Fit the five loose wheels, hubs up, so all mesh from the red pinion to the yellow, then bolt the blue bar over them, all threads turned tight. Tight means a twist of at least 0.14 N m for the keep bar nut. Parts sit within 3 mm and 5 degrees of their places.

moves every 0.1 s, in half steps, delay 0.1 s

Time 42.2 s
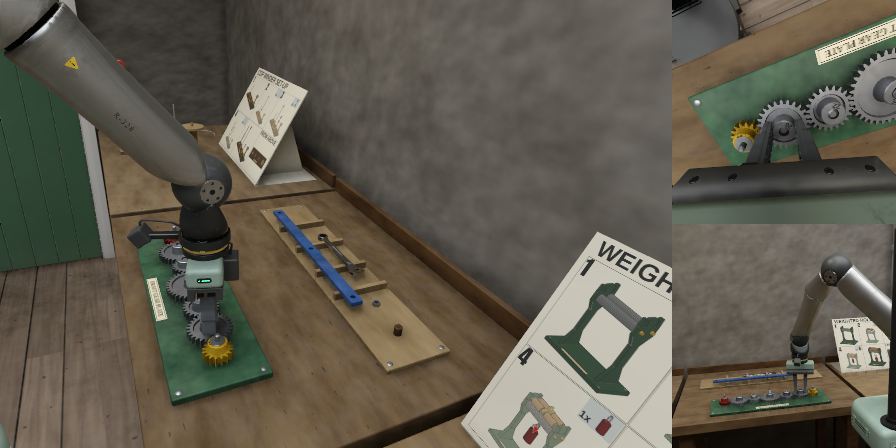C526 R458617394500600500481500598026e410494352

hold
R500500500
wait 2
R500502500500500500510
hold
R500500500
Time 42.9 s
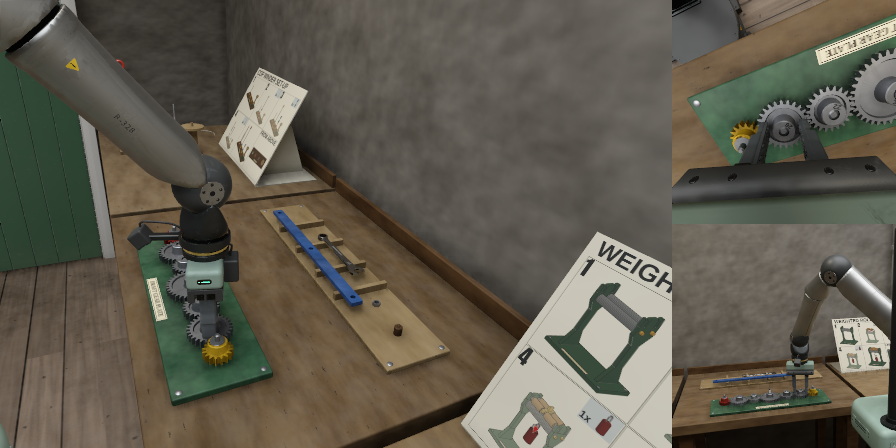C526 R458617394500600500481500598036e410494352

hold
R500486500
R500464500
R505446513500490500500
R518442536504470502500
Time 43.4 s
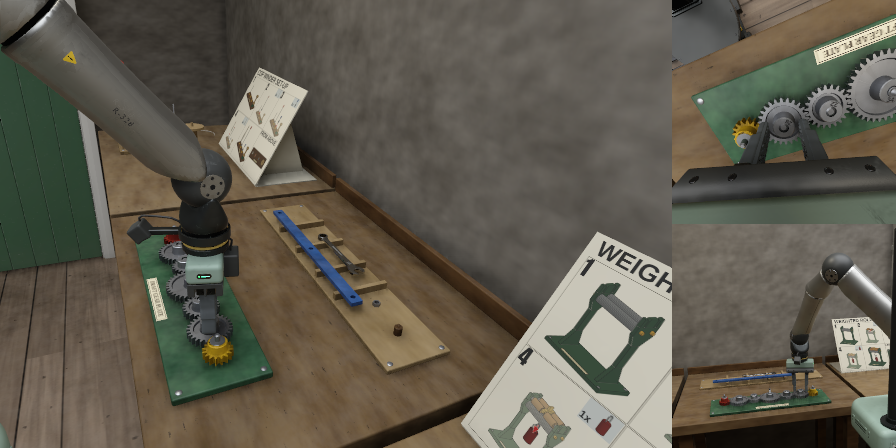C526 R458613394500600500481500598036e409492350

R531458556506454502500
R539480568507446503500e542516520
R542496576508440501500e546528530
R544500577511438500500e552530531
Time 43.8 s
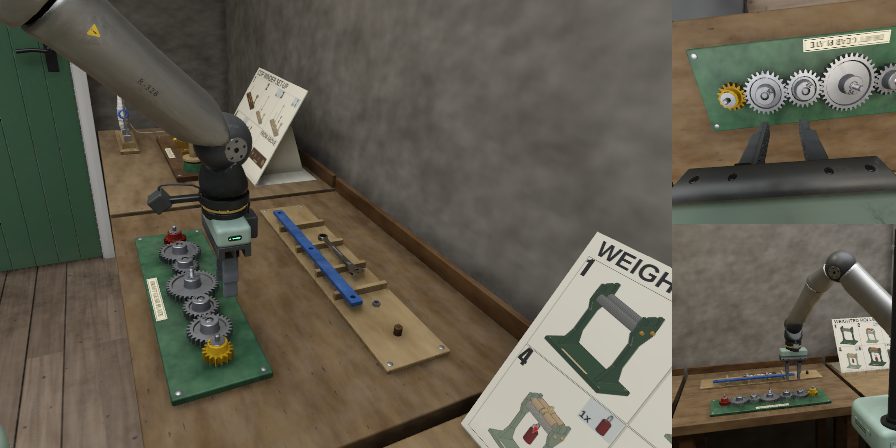C526 R463604405498600504452496588036e415491350

R542500576511438500500
R541500578512440498500
R541500578512440496500
R542500576512440496500
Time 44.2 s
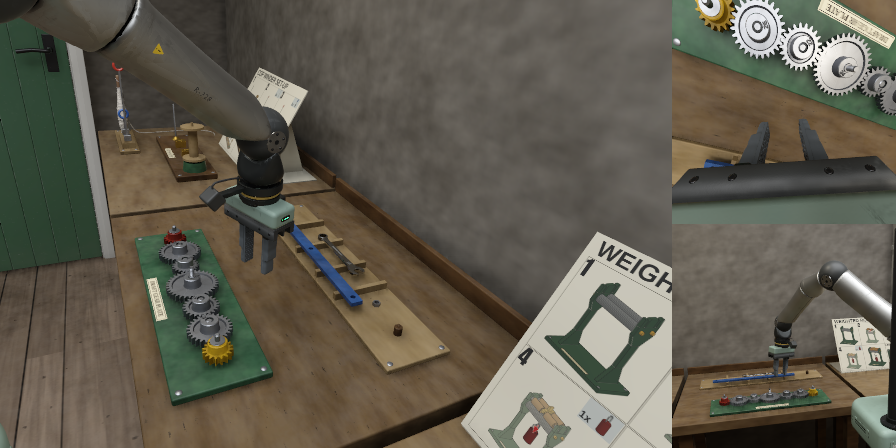C526 R473604422495599509417491555036e427499356

R542500576512440496500
R542500576513440495500
R542498576514438493500
R541498578516440494500
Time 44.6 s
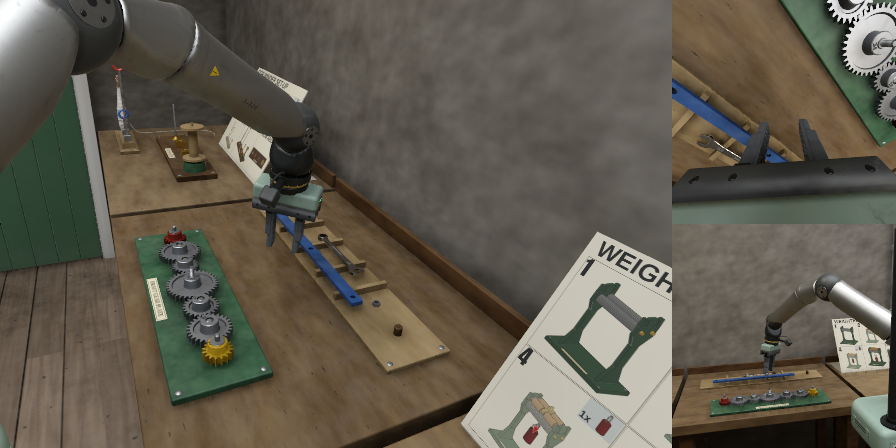C526 R483604441492598516401491506036e443513363

R542504576516442494500
R541512573515444491500
R530522558512456492500
R517532533508476497500
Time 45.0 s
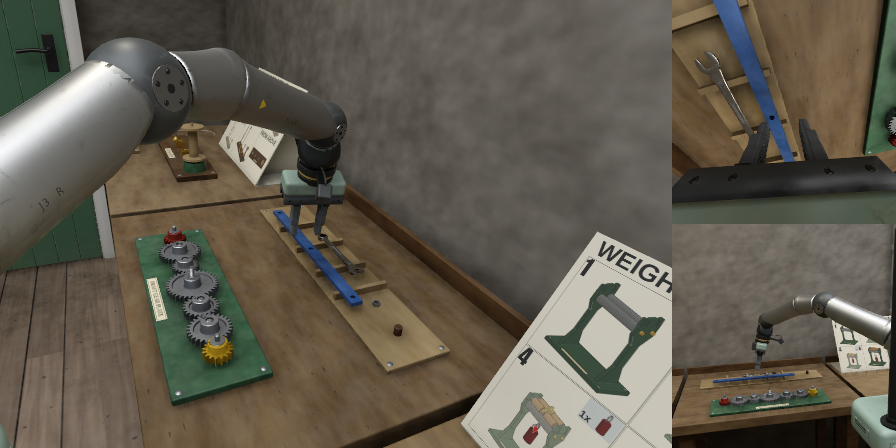C526 R492606457489597522407498462036e455532368

R505526513503490499500
R500512504
R499502502503500499500
hold
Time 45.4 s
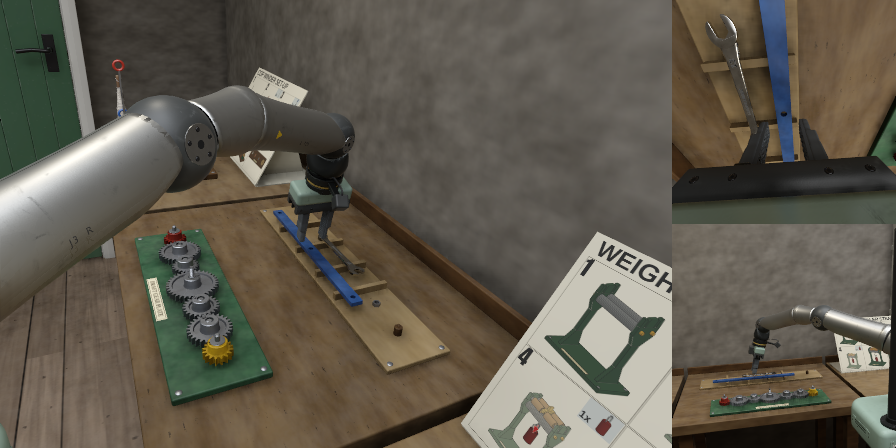C526 R493610459488597522411499455036e456538369

hold
hold
R500512500500500500497
R499526502
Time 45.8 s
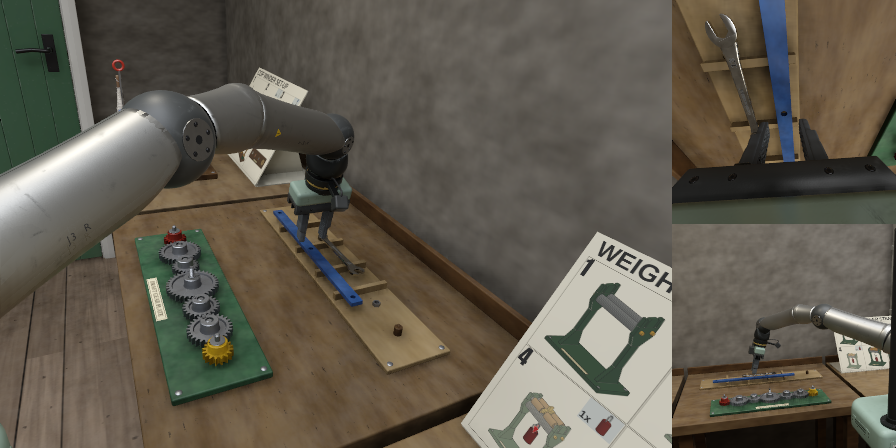C526 R493610459488597523410500455036e456536368

R499530502
R498522499
R499516497
R500512500
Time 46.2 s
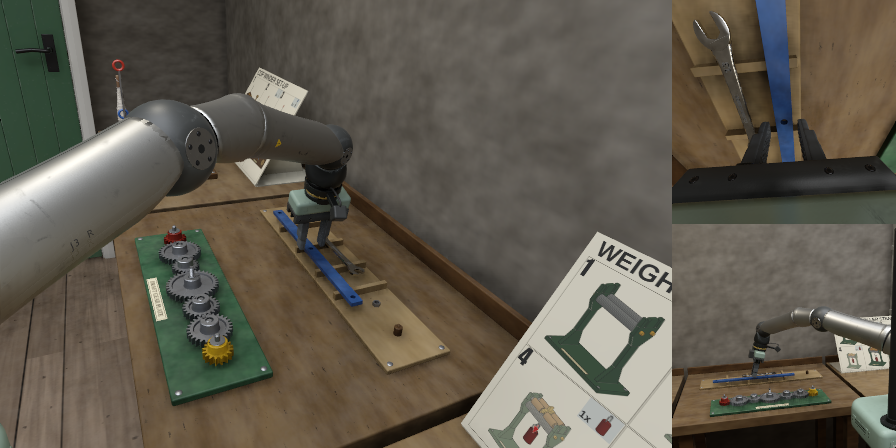C526 R493615460488597523410500455033e456539369

R500510500
hold
hold
R500500500500500500466
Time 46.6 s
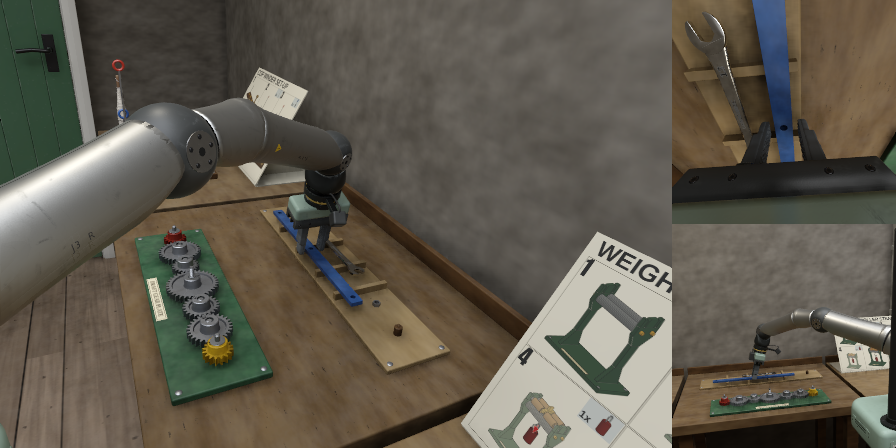C526 R493617459488597523410500455033e456539369

hold
hold
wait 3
R500476500
R498452499e489478500
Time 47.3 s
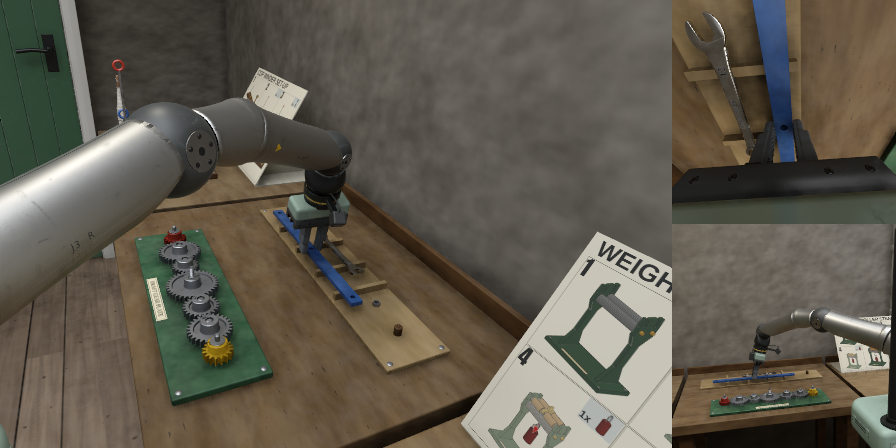C526 R493617459489597523410500455021e456539369

R483430489
R461430473
R442450458
R427480448
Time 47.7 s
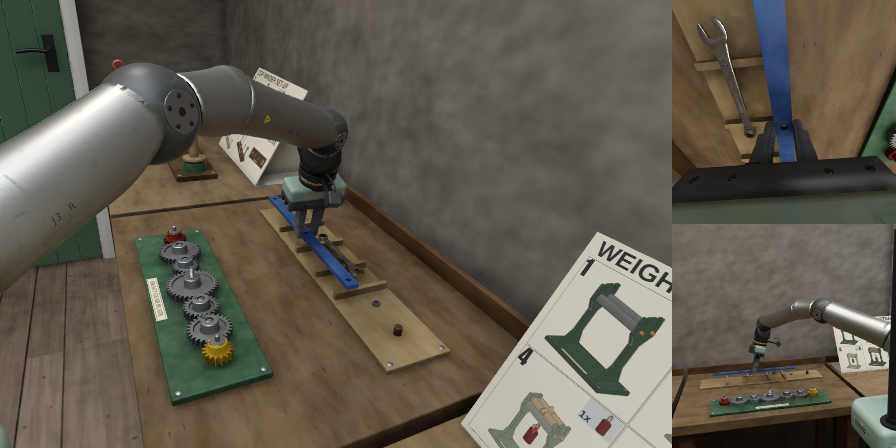C526 R487604456489596524410500456022e448521365

R420496443
R421496441
R419498440
R419496440
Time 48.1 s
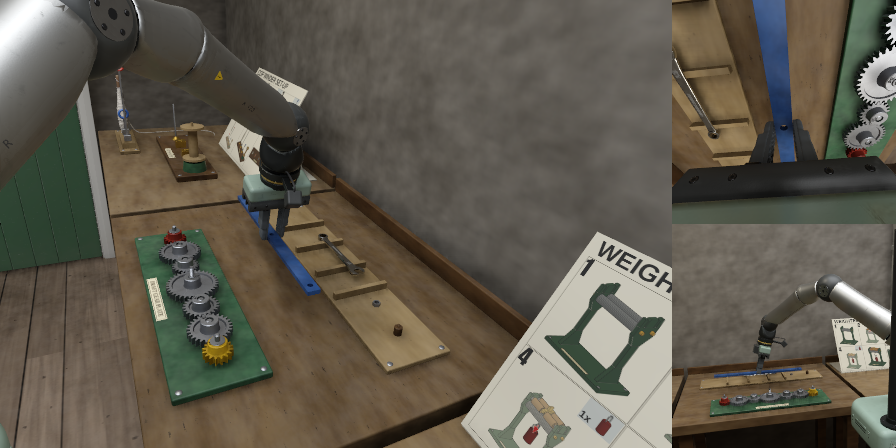C526 R470604443489596524410500456022e438503357

R423496441e454446465
R422496443
R424496444
R429498446
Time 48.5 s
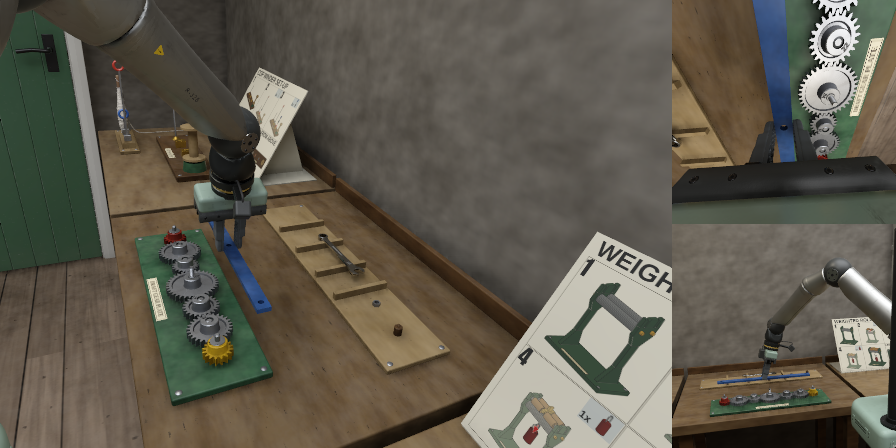C526 R455604432489596524410500456022e430494351

R448506463
R470512479
R489508491
hold
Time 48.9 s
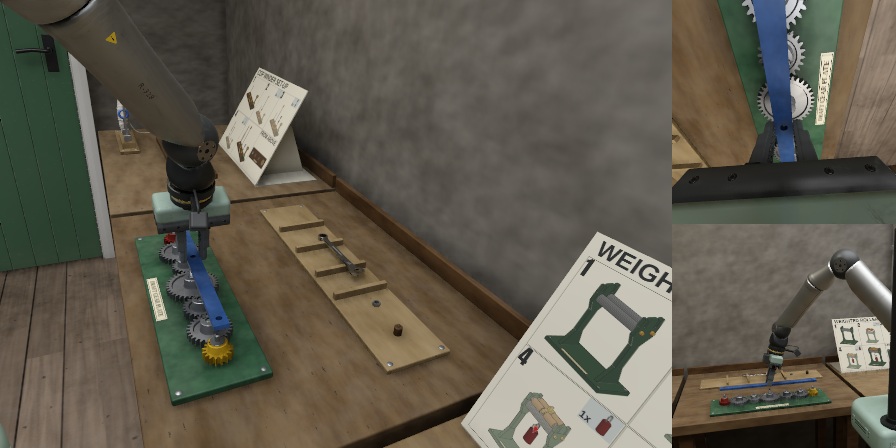C526 R443605424489597524410500456022e426488346

hold
hold
R500502500
R500508500
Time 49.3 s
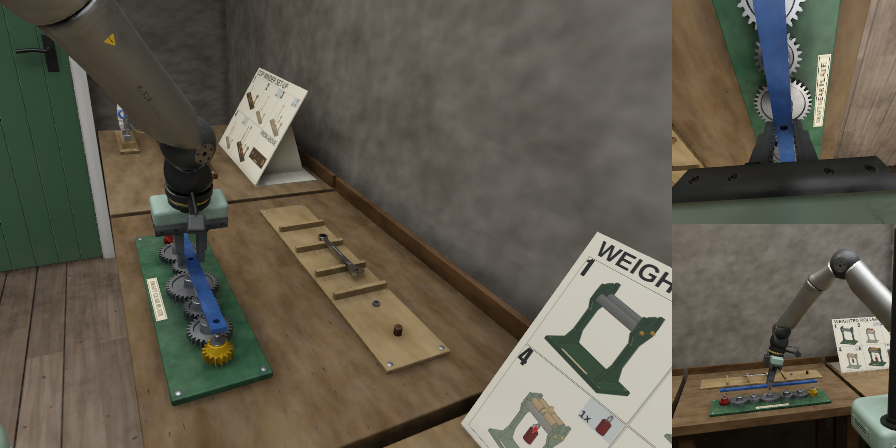C526 R443606423488597523411500455022e426489347

R500510500
R502508501
R500508500
R500510500
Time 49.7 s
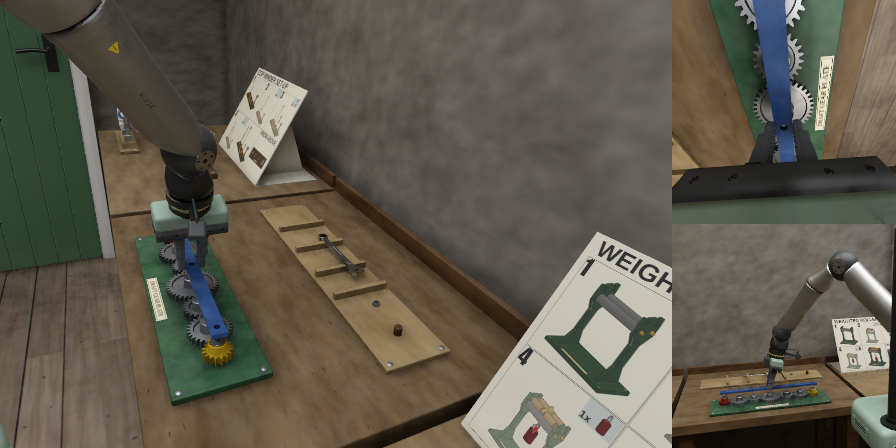C526 R443609423489597523410500455022e426490348

R498510499
R500508500
R500506500
R500504500
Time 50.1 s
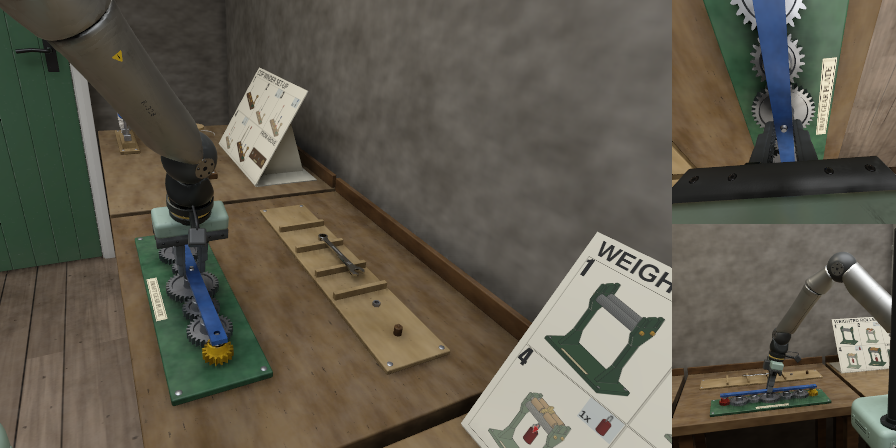C526 R443611423488597523410500455022e427491349

R501502498
R501502498
hold
hold
R500502500500500500510
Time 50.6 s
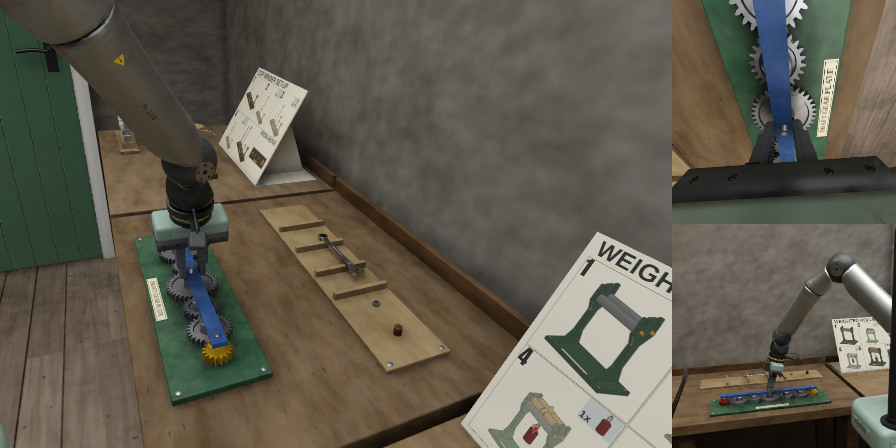C526 R443612423488597523410500455022e427491350

R500502500500500500509
hold
hold
R501486498
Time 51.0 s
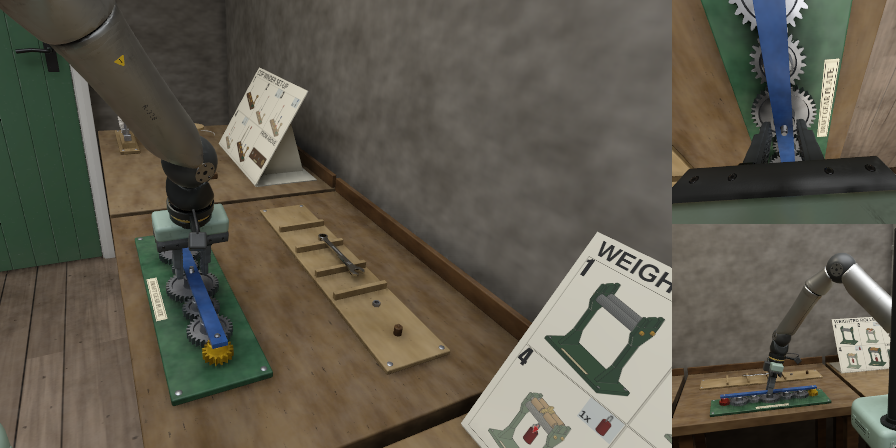C526 R443612423488597523410500455031e428492350

R504460500
R529450499498500499500e492484484
R568466498493498495500e510500498
R597486497492498494500e531514509
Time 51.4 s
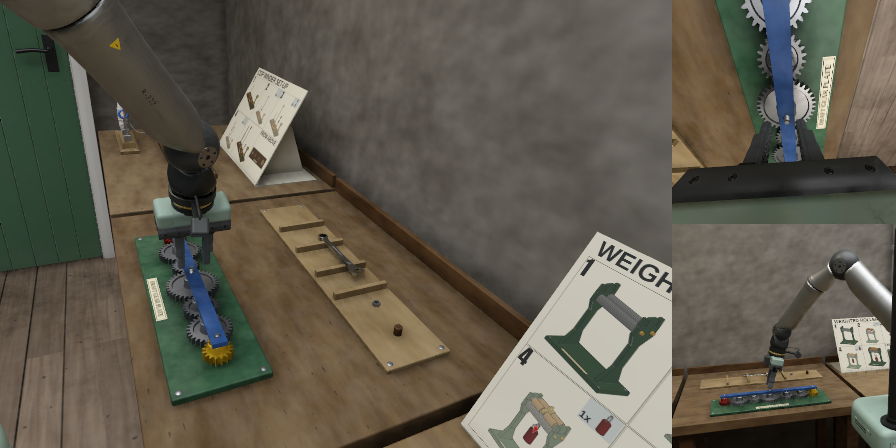C526 R445606423489597523411500455031e426489347

R610496496491498496500e541522517
R610500496491496496497e543528520
R610502496492496494500e543532520
R608502496492498494500e544534519
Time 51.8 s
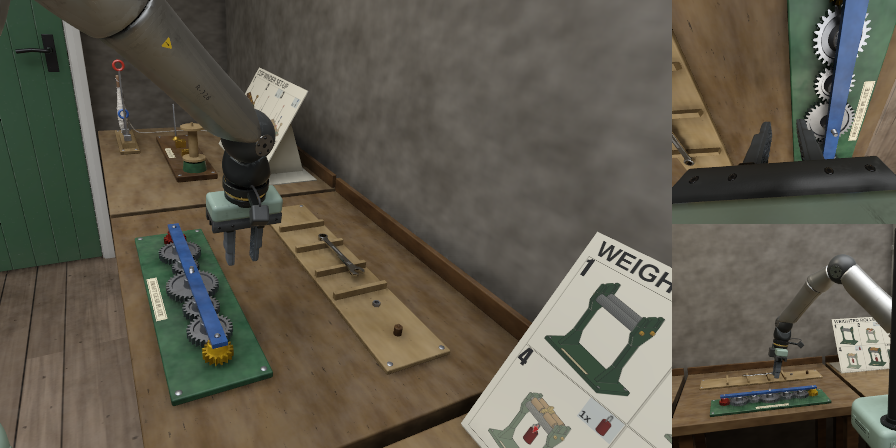C526 R468604423492598516412500453027e435493350

R608500496492498494500e548538520
R610502496492498494500e550542521
R607502497491498496500e552548520
R607502497492498494497e553552518
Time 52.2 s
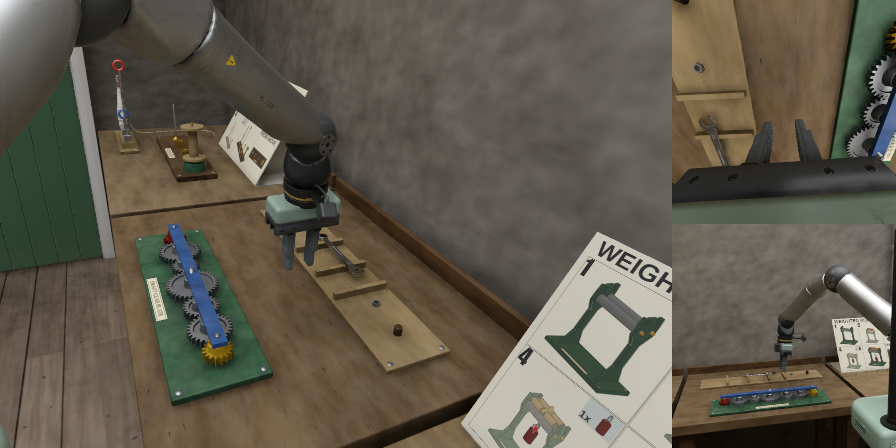C526 R492604422495599509413500452028e445502354

R610502496492498494500e557558515
R604510496493496495500e559564514
R595526496493498497500
R568538498494498498500
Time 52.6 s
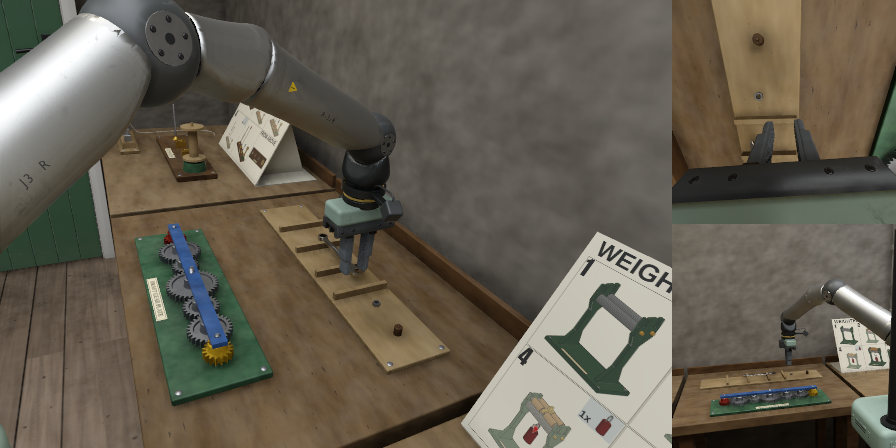C526 R518606421499600502414500449025e461519359

R535544499
R509532499501500498500
R500516500
hold
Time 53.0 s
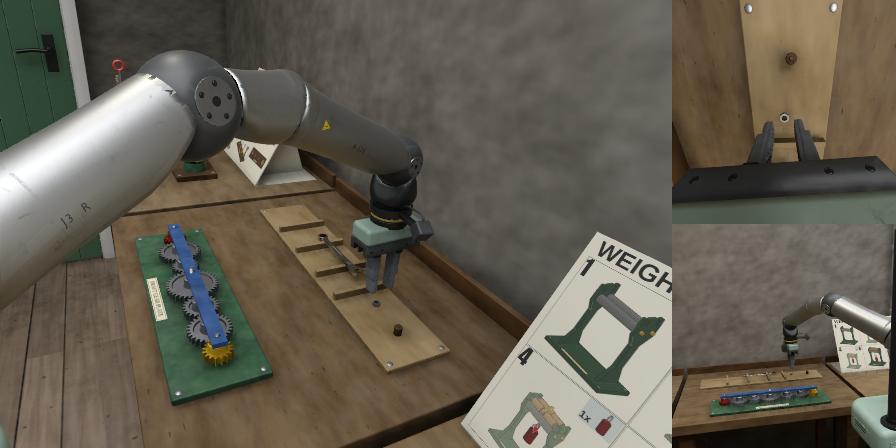C526 R525613420500600500414500449025e465525360

hold
hold
R499514502500500500497
R499528502500500500495
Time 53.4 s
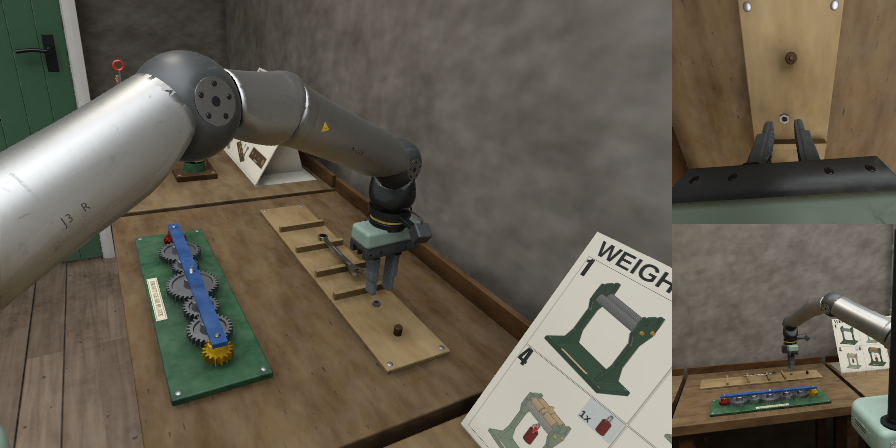C526 R525615420500600500414500449022e465526360

R497532501
R498524499
R500518500
R502512501
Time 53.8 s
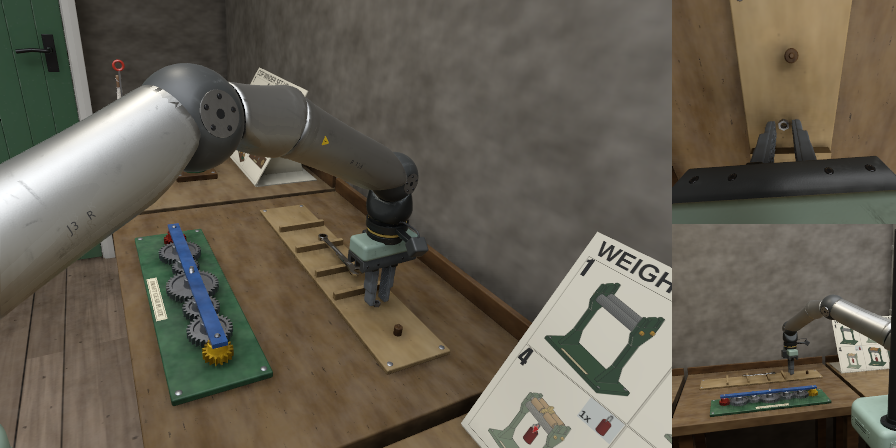C526 R525620421500600500414500449020e465528361

R500506500
R500504500
hold
R500502500500500500493
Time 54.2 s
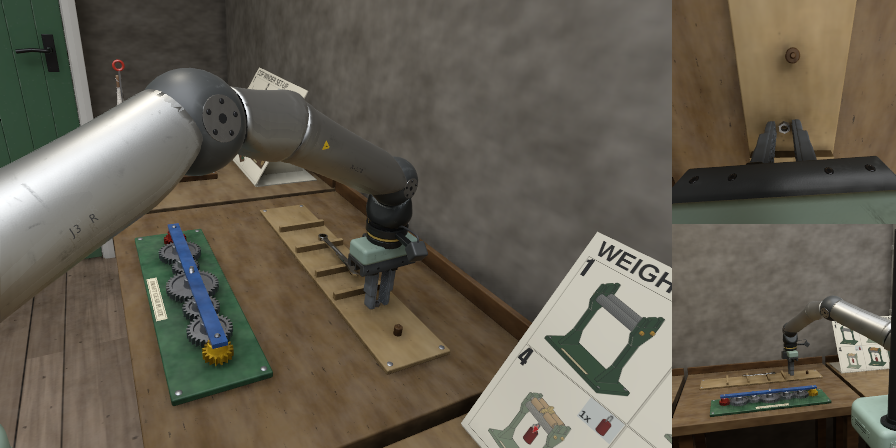C526 R525621421500600500414500449020e465529361

hold
hold
hold
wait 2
R500498500500500500495
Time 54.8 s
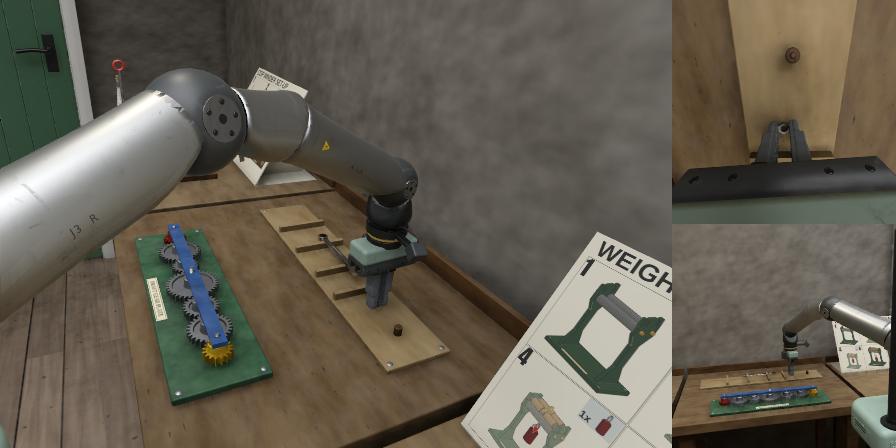C526 R525621421500600500414500449013e466529361

hold
R500500500500500500496
hold
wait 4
R500472500
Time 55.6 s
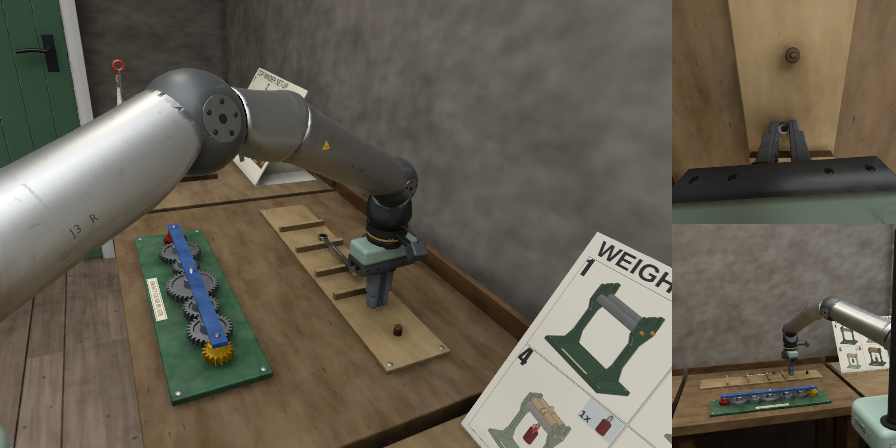C526 R525621421500600500414500449012e466529361

R496442498500498500500
R483422499500486500500
R462424502498472499500
R436448502498452499500e456438492
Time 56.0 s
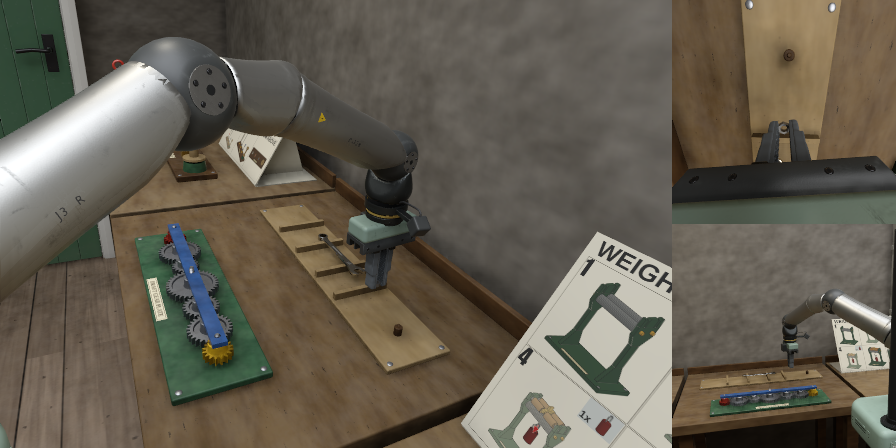C526 R522609421500600500418500443012e464523359

R417480502500434500500e451442492
R407498504500426500500
R406498502500424500500
R406498502500424500500
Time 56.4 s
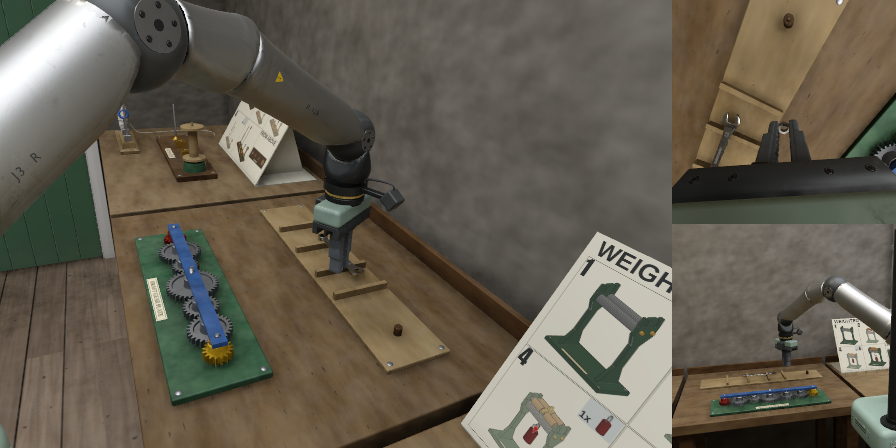C526 R504604421500600500456500410012e454510357

R406500502499426502500
R405500504499426502500
R406498502500424500500
R406498502500424500500e468474489
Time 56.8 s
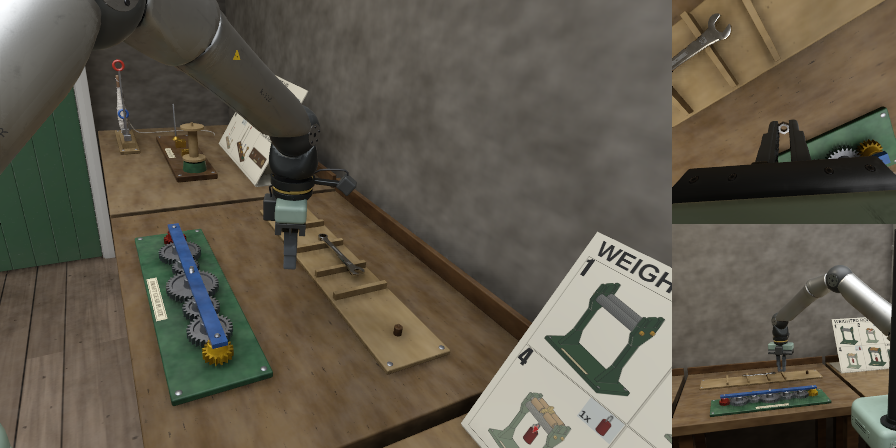C526 R483604422500600500512500401012e447501353

R408500503500426500500e469478491
R407500504500426500500e473480491
R406500502500426500500
R406498502500426500500
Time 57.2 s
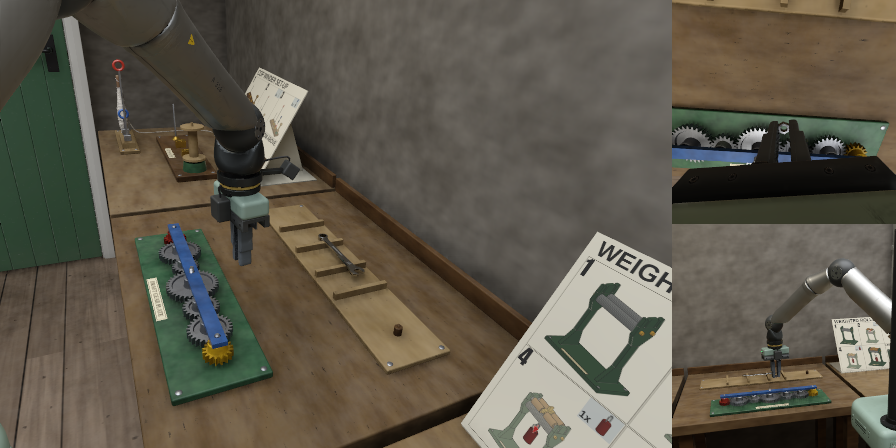C526 R460604422500600500569500428012e439494350

R412498502499428502500
R429500503499442502500
R449500502500460500500
R472500499500480500500
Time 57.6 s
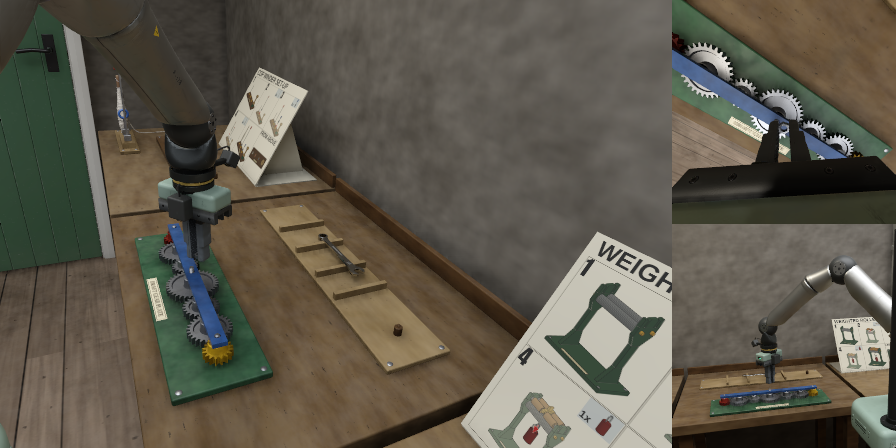C526 R445604423500600500593500462012e437493349

hold
R500500500
R500500500500500500500
R500502500
R502510501e510506502
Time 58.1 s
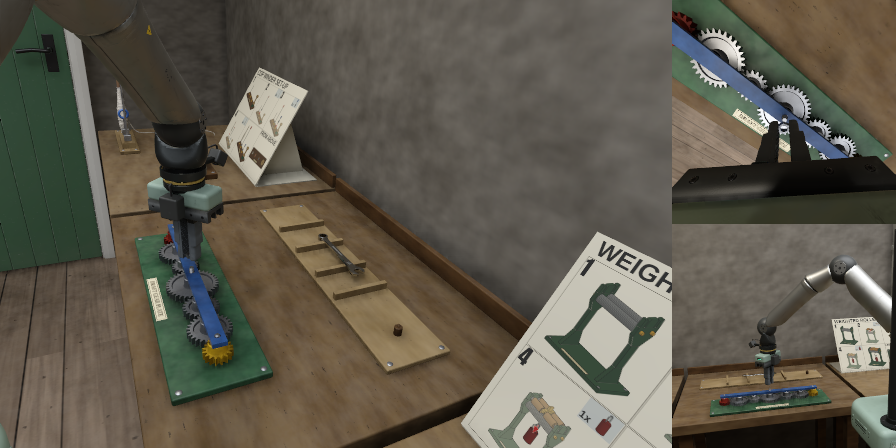C526 R443604422500600500594500467012e436493349

R502518501e516510504
R503518499e516508504
R500514500e512506503
R500510500
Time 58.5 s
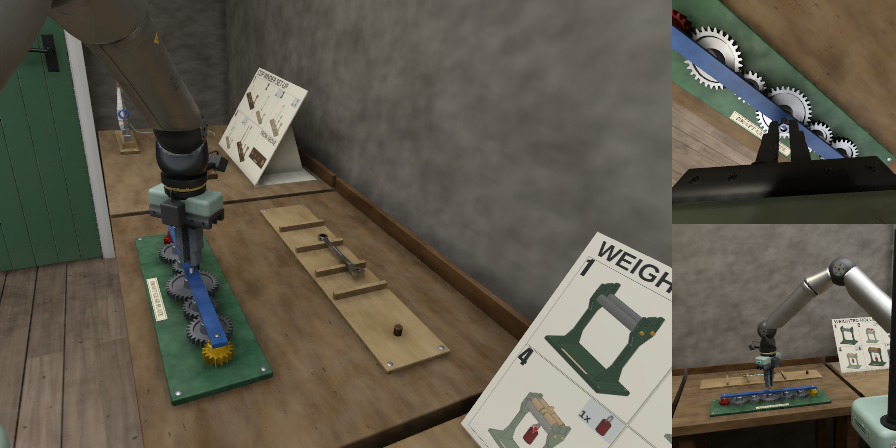C526 R443607422500600500595500467012e439494350

R500508500
R500506500
R500508500
R500508500
